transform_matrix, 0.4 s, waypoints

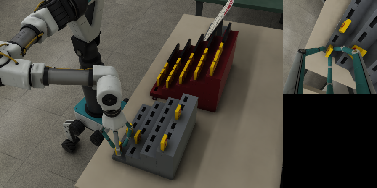R 509 -437 834, 0 0 -100, 99 15 0, 32, tips 0 -24 201, 18 11 200, -19 11 200. Base. Camera 985 -941 1772, -41 59 -70, 85 53 -5
matrix: -0.150 0.989 0.003 0.509 0.989 0.150 -0.001 -0.437 -0.001 0.003 -1.000 0.834; gripper: 0.032; thumb: 0.000 -0.024 0.201; index: 0.018 0.011 0.200; middle: -0.019 0.011 0.200
base: 0.000 0.000 0.000

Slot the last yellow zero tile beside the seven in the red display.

matrix: -0.150 0.989 0.002 0.509 0.989 0.150 0.000 -0.437 -0.001 0.002 -1.000 0.835; gripper: 0.017; thumb: 0.000 -0.014 0.200; index: 0.013 0.007 0.199; middle: -0.013 0.008 0.200
